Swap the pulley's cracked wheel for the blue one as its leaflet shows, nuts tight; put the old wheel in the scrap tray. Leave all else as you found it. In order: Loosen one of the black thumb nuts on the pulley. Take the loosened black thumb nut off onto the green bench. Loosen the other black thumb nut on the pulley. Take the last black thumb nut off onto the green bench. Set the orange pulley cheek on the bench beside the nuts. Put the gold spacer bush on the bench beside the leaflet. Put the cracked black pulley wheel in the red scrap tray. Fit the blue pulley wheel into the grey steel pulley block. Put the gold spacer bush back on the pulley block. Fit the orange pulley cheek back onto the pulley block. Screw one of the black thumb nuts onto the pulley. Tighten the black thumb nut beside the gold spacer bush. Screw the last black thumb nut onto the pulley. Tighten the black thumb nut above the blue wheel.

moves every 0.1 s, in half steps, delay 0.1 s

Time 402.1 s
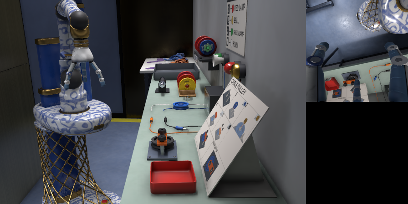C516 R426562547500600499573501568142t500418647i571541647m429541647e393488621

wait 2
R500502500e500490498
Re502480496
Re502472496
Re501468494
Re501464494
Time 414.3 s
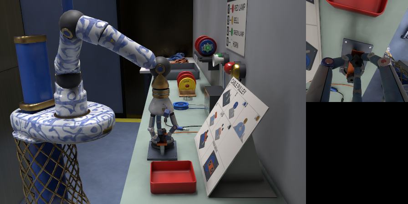C516 R504603496500600499405500531026t500478647i520510647m484510647e432504505

R503498506500508500500t500498500i501500499m498500499
R500500502500536502500t500497500i500500499m497501500
R500500502500568502500t500495500i501502499m494503500
R500500502500594500500t500497500i500503499m494503500
R498500500500610500500i501503499
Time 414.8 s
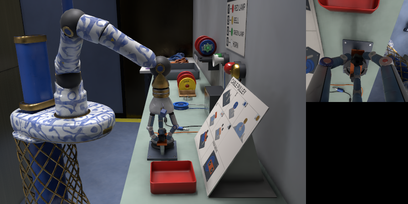C516 R504603497500600500415500552034t500474647i524511647m481512647e433502507

R498500500500616502500i500502499
R500500500500616502500
R500500500500614500500
R500500500500616500500
R500500498500618502500e514490523
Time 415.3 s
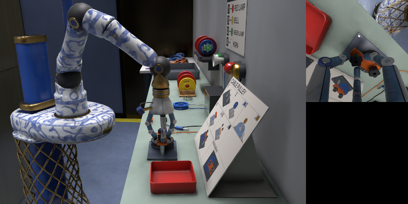C516 R504603497500600500500500600039t500472647i524514646m477514646e437497515

R500498500500616502500
R500500500500614500500
R500500500500616500500
R500500498500618502500
R500498498500614502500
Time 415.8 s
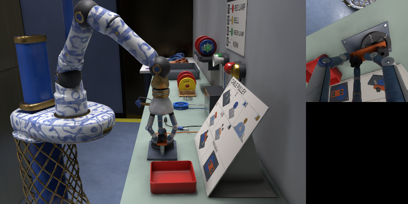C516 R504603497500600500588500548039t500472647i524514646m476514646e442494522

R498500500500616500500
R498500500500614500500
R500500500500616502500
R502500500500616502500
R500500500498616500500
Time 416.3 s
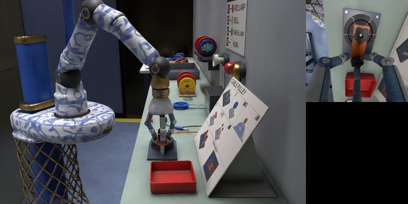C516 R504603497500600500585500448039t500472647i524514646m476514646e446493529

R498498500498618500500
R498498500500618500500
R500500500500614500500
R500500498500616500500
R500500500500616502500e514502519
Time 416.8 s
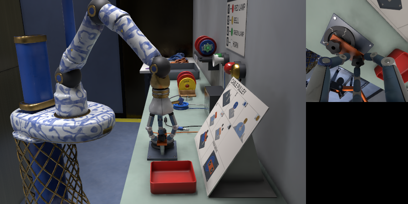C516 R504603497500600500497500400039t500472647i524514646m476514646e451493536

R500500500500616502500
R500500500498616500500
R500500500498616500500
R498500500500616500500
R500500498500614500500
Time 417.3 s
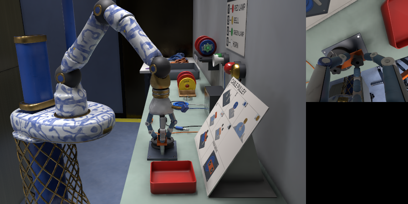C516 R504603497500600500411500454039t500472647i524514646m476514646e455494542

R500500500498612502500t500504499i499499500m502499500
R500500500498602502500t500506499i497498500m504498500
R500500500500584500500t500505500
R498500500500550500500t500504500i497498500m504497500
Rt500504500i497498500m504497500
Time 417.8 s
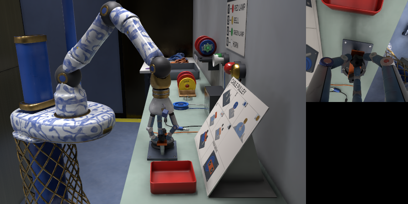C516 R504603497500600500410500544032t500477646i522513646m479512646e460495548

Rt500505500i497498500m504497500
R500500500500500500500t500499500i497498500m499500500
Rt500501499i500499500m501499499
R500500500t500505498i495497498m507496497
R500500500500494500500t500510496i491495496m512493495
R500500500500466500500
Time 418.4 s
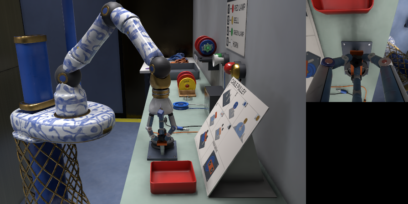C516 R504603497500600500415500552027t500479647i519511646m481511647e460496549

R500498500500434500500
R500498500500408500500i491494496
R500498500500392500500t500509496i490493495m511493494
R500498502502384500500t500510496i489492495m512492494
R500498502502382500500t500511495i488492494m513491493
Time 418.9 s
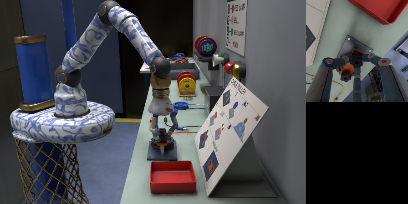C516 R504603497499600499400499493025t500480646i518511646m483511646e457494545

R500498502502382498500
R500498502502384498500
R500498502500384500500t500510496
R500498504500384500500
R500498504502382500500
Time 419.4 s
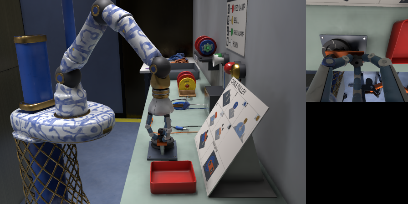C516 R504603496500600499457499410025t500480646i518511646m483511646e453493538

R500498504502384500500
R500498504502382500500
R500498504502382500500e479500468
R500498504502382500500i489490493m513490493
R498498504502382500500
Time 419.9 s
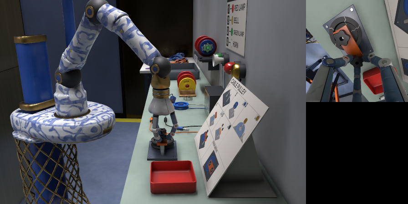C516 R504603496500600499558500419025t500481646i517512646m482511646e448493532

R498498504500384500500
R498498504502384500500i491490494m514491493
R498498504502384500500
R498498502502384500500
R498498502502382500500
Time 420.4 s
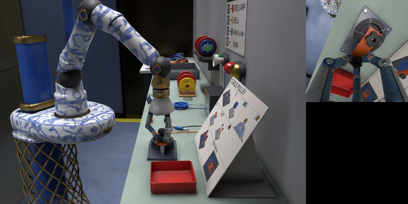C516 R504603496500600499599500511025t500480646i517512645m482510646e444494525

R498498502502384500500
R500496502500384498500
R500496502500384498500
R500496502500382500500
R500496502500382500500
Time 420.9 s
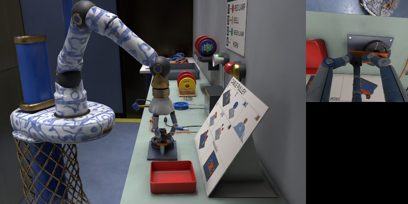C516 R504603496500600499539501592025t500479647i518510645m482510646e439496518

R500496502502384500500
R500496502502384500500
R500496502500384498500
R500496502500386498500e479522466
R502496502500398498500
